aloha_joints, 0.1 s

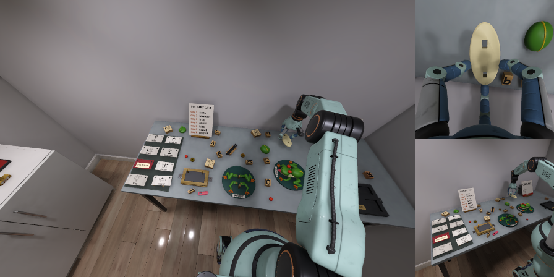R joints 18 67 48 1 62 -88, 649 -211 78, -1 0 -100, 35 94 -1, 57, tips 0 -36 147, 32 18 146, -31 18 146. Torso joints 324. Base. Camera 42 218 768, 61 7 -79, 11 -99 0
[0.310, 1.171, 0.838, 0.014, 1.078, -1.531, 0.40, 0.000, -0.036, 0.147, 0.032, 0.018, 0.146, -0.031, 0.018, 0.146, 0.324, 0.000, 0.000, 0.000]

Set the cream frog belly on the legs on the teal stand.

[0.280, 0.982, 1.116, 0.011, 0.993, -1.473, 0.29, 0.000, -0.030, 0.145, 0.024, 0.013, 0.144, -0.024, 0.015, 0.144, 0.324, 0.000, 0.000, 0.000]
